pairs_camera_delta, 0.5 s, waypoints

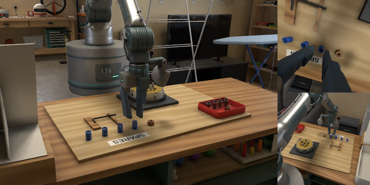R -3 71 934, -2 95 31, 87 -14 47, 28. Base. Camera 431, 1 -95 -32

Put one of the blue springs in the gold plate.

position x=-1 y=+34 z=+11 rotation rx=-0.1 ry=+0.1 rz=+0.0 | base forward=+0 left=+0 turn_left=+0.0
